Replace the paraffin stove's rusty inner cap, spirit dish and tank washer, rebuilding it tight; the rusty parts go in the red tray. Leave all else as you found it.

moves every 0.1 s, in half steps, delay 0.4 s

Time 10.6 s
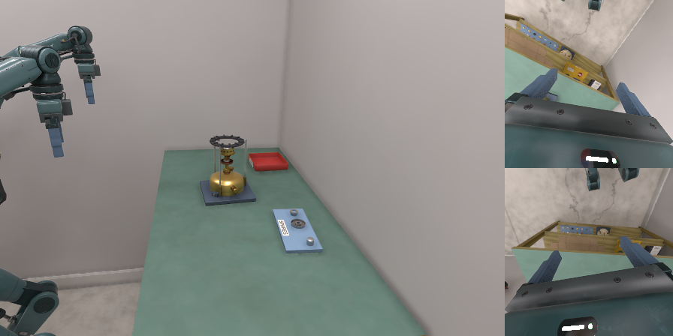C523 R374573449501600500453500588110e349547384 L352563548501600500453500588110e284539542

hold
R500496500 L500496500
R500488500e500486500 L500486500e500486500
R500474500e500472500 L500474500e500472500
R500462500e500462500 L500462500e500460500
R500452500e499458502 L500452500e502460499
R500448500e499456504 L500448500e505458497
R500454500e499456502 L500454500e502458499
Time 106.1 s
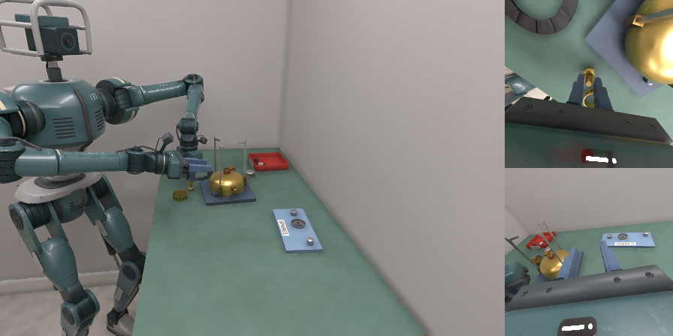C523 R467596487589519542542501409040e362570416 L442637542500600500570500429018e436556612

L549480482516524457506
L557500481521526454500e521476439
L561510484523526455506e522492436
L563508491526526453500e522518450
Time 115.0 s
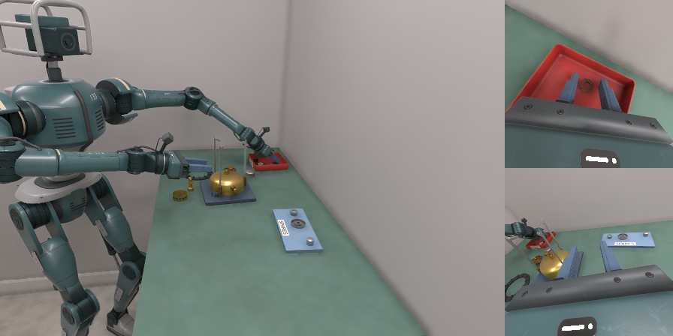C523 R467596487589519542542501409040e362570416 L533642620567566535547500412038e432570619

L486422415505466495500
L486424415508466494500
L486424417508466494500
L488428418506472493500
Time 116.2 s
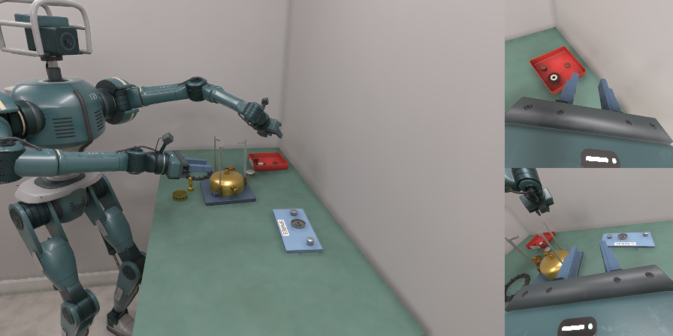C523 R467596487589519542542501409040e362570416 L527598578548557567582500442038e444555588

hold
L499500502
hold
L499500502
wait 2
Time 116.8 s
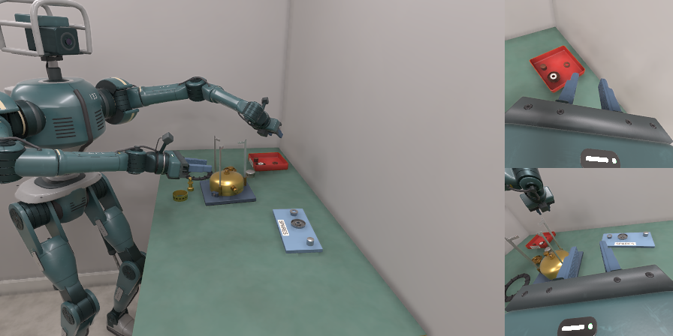C523 R467596487589519542542501409040e362570416 L527597576548557567582500442038e444555588

hold
B501499500
B503496500
B506492499
B509487499
L501500498 B512482498
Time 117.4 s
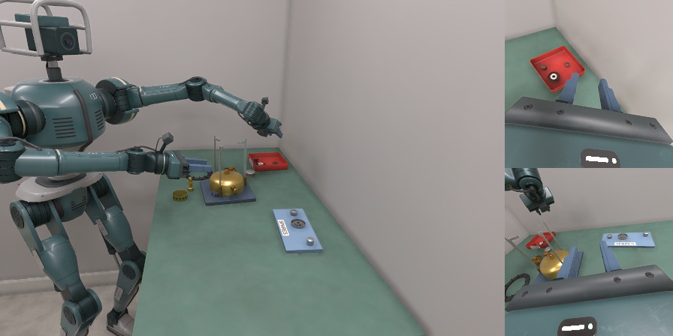C523 R467596487589519542542501409040e362570416 L527597577548557567582500442038e444555588

B516477498
B519473497
B521470497
B522468497
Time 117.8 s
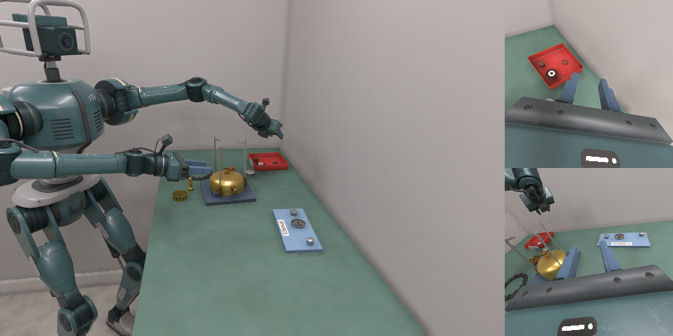C523 R467596482589519541542500409040e362570412 L527597572548557567581500442038e444555584

B524465497
B526463497
B527462496
B527462496
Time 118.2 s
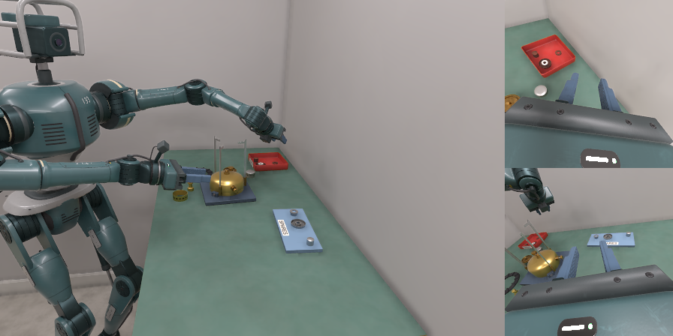C523 R468596467589519541541501409040e363570399 L529597556548557566581500441038e446555570

B527462496
B526463497
B525464497
B524465497
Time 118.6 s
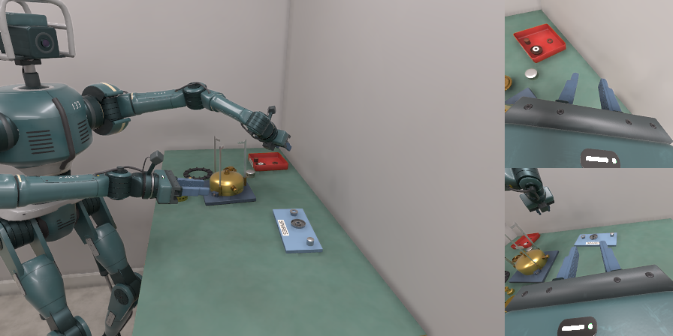C523 R469596446590519540540501409040e363570380 L531597534549557566580500440038e448555550

B522468497
B520471497
B518475497
B515479498
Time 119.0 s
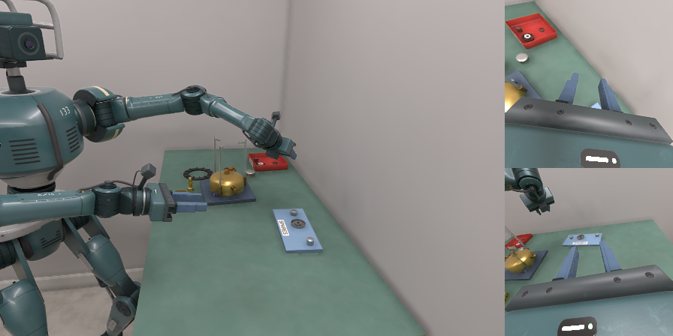C523 R470596426590519539540501408040e364570360 L533597514550557565580500440038e450555530

B512483499
B508488499
B505493499
hold
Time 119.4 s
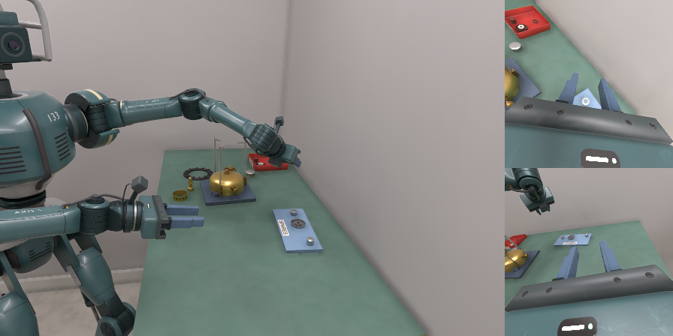C523 R471596410590519538539501408040e364570344 L535597497550557565579500439038e452555513

hold
hold
hold
hold
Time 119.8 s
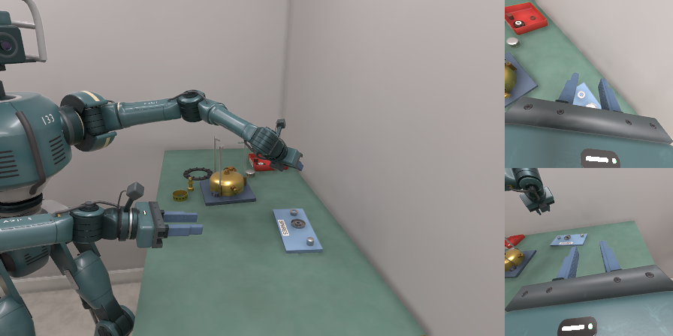C523 R471596404590519538539501408040e364570337 L535597491550557565579500439038e453555506

L500524500
L502552501
L504586501
L506608500
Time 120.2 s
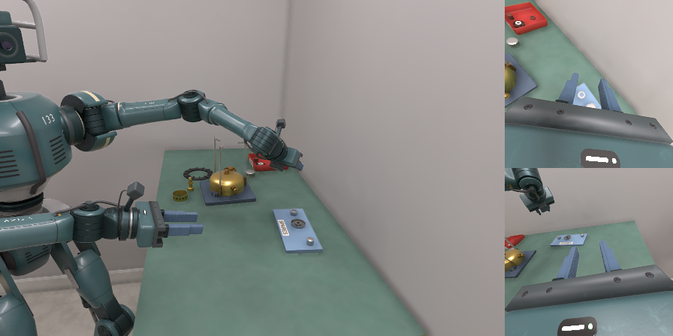C523 R471596404591519538538501408040e364570338 L535597491550557565579500439038e453555506

L506620500
L505616497
L502592499
L502564499
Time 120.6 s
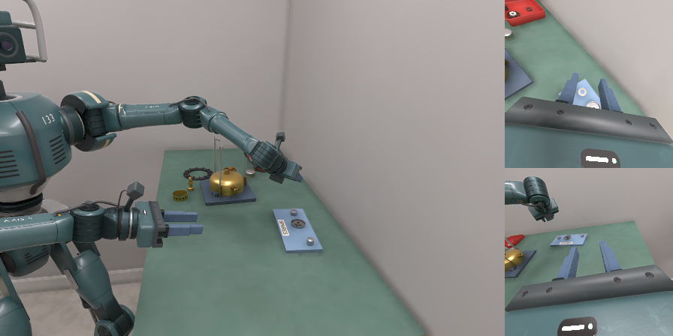C523 R471596404591519538538501408040e364570337 L536610492550557565579500439038e453560505

L502532501
hold
hold
hold
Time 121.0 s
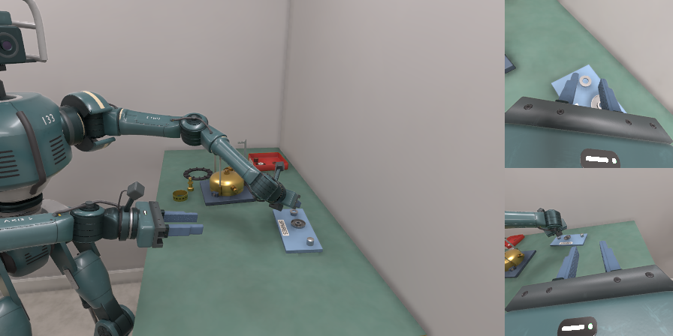C523 R471596404591519538538501408040e364570337 L537632491550557565579500439038e454572499

hold
L507514512
L514526525
L515530527
L514524518
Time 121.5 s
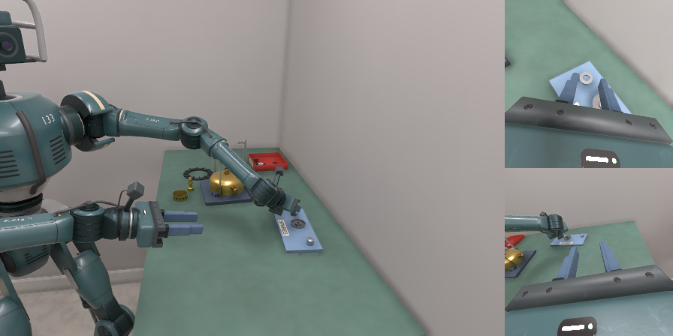C523 R471596404590519538539500408040e364570337 L537635491550557565579500439038e454575498

L508514508
L503504503500500500462
hold
hold
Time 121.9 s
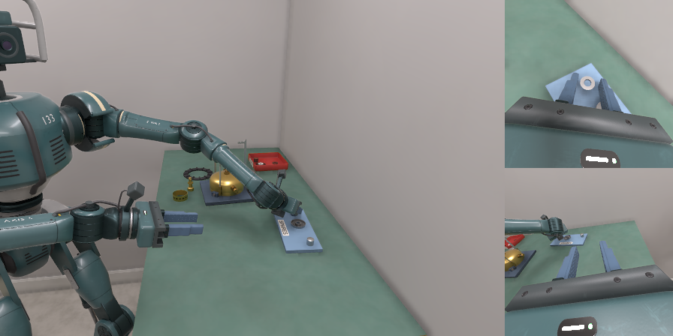C523 R471596404590519538538501408040e364570337 L539640496550557565579500439038e453578497

hold
hold
hold
L500498500500506500500
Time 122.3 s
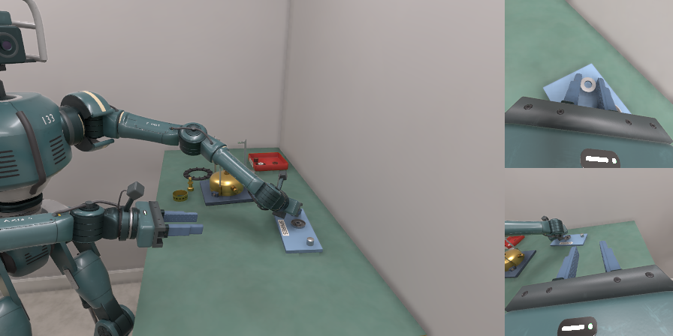C523 R471596404591519538538500408040e364570337 L540641497550557565579500439027e453580496

L500498500500512500500
L500496500500516500500
L501496498500518500500
L501494498500520500500
L500494500500520500500
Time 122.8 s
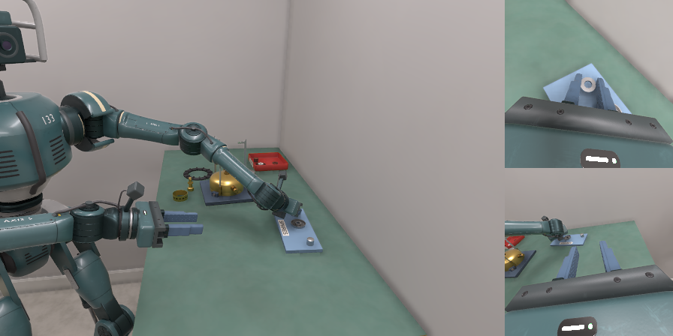C523 R471596404590519538538501408040e364570337 L540641497551557564578500438026e453579497

L502494501500518500500
L502496501500514500500
L502496499
hold
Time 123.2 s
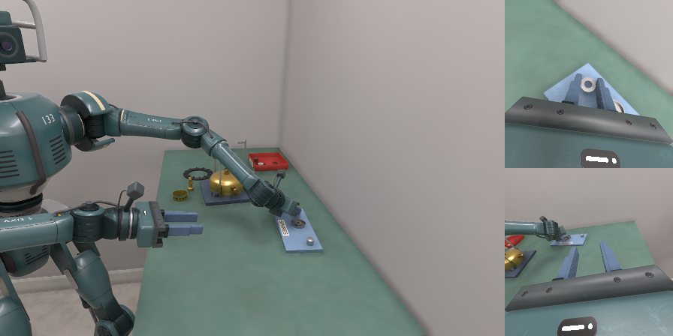C523 R471596404590519538539501408040e364570337 L540640496559557557569500428026e453576505

hold
hold
L487492496e498482508
L468484487500502500500e500476516
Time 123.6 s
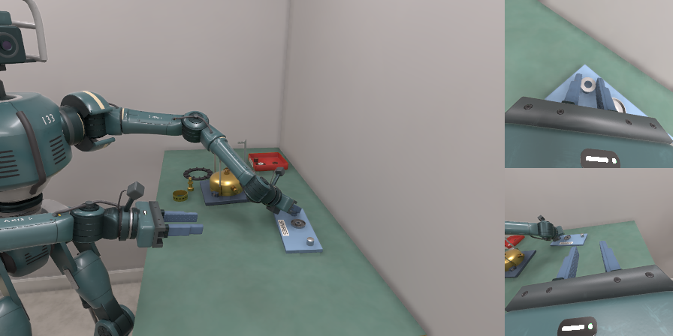C523 R471596404590519538539501408040e364570337 L540639496565557551562500421026e453573510

L442478476500504500500
L418476465499506502500
L402476456499508502500
L395476452499512502500
